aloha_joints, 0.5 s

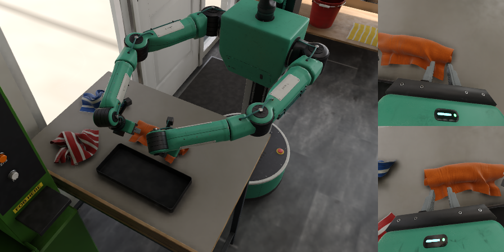R joints 92 23 -104 51 -64 111 -159, 671 -237 878, -56 1 -83, -11 99 9, 32. L joints 84 -2 -86 40 -67 107 -129, 648 -47 874, -55 -15 -82, -12 99 -11, 32. Torso joints 537. Base. Camera 1279 500 1941, -54 -39 -75, -59 81 0
[1.475, -0.032, -1.496, 0.697, -1.169, 1.860, -2.259, 0.29, 1.611, 0.398, -1.815, 0.886, -1.109, 1.937, -2.777, 0.29, 0.537, 0.000, 0.000, 0.000]

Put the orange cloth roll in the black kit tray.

[1.529, 0.140, -1.495, 1.026, -1.222, 1.758, -2.121, 0.33, 1.662, 0.482, -1.803, 1.069, -1.136, 1.808, -2.564, 0.39, 0.537, 0.000, 0.000, 0.000]
